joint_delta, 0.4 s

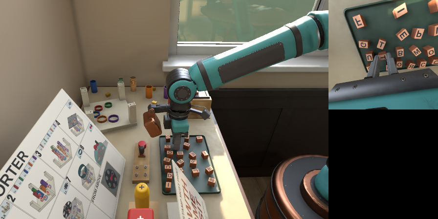R joints 1 15 100 0 65 -4, 776 -7 26, 0 0 -100, -6 100 0, 19. Camera 871 588 572, -7 -82 -56, -100 6 3

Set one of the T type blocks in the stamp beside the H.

R501493488500520504481
